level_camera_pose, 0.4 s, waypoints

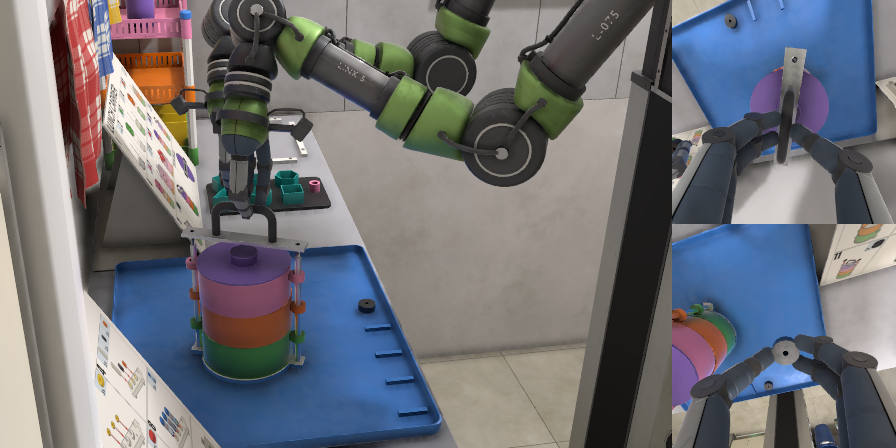R -154 555 1260, 0 100 0, -1 0 100, 16, tips 0 -17 145, 12 18 146, -12 15 146. L -106 508 1064, 1 100 9, -20 9 -98, 7, tips 0 13 145, 12 -11 146, -12 -11 146. Base. Camera 761, 1 45 89, 100 -2 0
R461639565500600500499500600016t500500500i500500500m500500500 L473627516501600509480509402007t500500500i500500500m500500500 B500500500

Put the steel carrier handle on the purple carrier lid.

R461639565500600500499500600002t500511496i500487495m500493498 L473628516501600509480509402000t500488495i500509496m500509497
